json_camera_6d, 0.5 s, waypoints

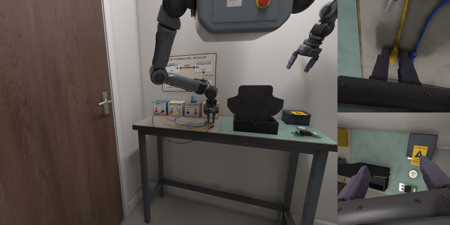R 753 -259 937, -15 80 58, 98 19 -2, 94. L 289 57 1097, 11 87 48, -96 -4 29, 22. Base. Camera 324, -3 -97 -22
{"right": {"position": [0.753, -0.259, 0.937], "rotation": [0.123, -0.563, 0.817, 0.981, 0.193, -0.015], "gripper": 0.094}, "left": {"position": [0.289, 0.057, 1.097], "rotation": [-0.274, 0.487, -0.829, -0.956, -0.041, 0.292], "gripper": 0.022}, "base": [0.000, 0.000, 0.000]}

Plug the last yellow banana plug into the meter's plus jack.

{"right": {"position": [0.753, -0.259, 0.937], "rotation": [0.123, -0.563, 0.817, 0.981, 0.192, -0.015], "gripper": 0.094}, "left": {"position": [0.288, 0.054, 1.096], "rotation": [-0.275, 0.487, -0.829, -0.955, -0.041, 0.293], "gripper": 0.000}, "base": [0.000, 0.000, 0.000]}
